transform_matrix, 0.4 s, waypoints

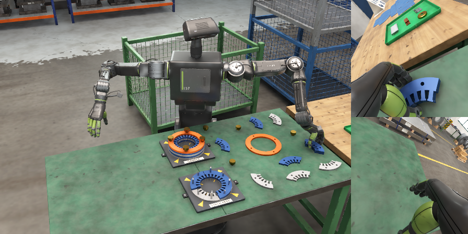R 332 -482 170, 0 1 -100, 99 -17 0, 96, tips 15 -12 123, 21 106 124, 4 106 125, -13 107 122, -28 104 102. L 197 678 23, 7 6 -100, 53 -85 -1, 59, tips 15 -10 125, 21 -83 126, 4 -84 125, -12 -84 121, -28 -86 109. Base. Camera 1861 49 1217, -84 -8 -53, -8 100 -1
right matrix: 0.171 0.985 0.001 0.332 0.985 -0.171 0.005 -0.482 0.006 0.000 -1.000 0.170; gripper: 0.096; thumb: 0.015 -0.012 0.123; index: 0.021 0.106 0.124; middle: 0.004 0.106 0.125; ring: -0.013 0.107 0.122; little: -0.028 0.104 0.102
left matrix: 0.844 0.532 0.068 0.197 0.529 -0.846 0.059 0.678 0.089 -0.014 -0.996 0.023; gripper: 0.059; thumb: 0.015 -0.010 0.125; index: 0.021 -0.083 0.126; middle: 0.004 -0.084 0.125; ring: -0.012 -0.084 0.121; little: -0.028 -0.086 0.109
base: 0.000 0.000 0.000

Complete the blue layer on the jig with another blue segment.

right matrix: 0.171 0.985 0.000 0.332 0.985 -0.171 0.006 -0.482 0.006 -0.001 -1.000 0.170
left matrix: 0.844 0.532 0.068 0.197 0.529 -0.846 0.059 0.677 0.088 -0.014 -0.996 0.023; gripper: 0.029; thumb: 0.015 -0.027 0.125; index: 0.021 -0.078 0.125; middle: 0.004 -0.073 0.126; ring: -0.012 -0.066 0.121; little: -0.028 -0.067 0.109
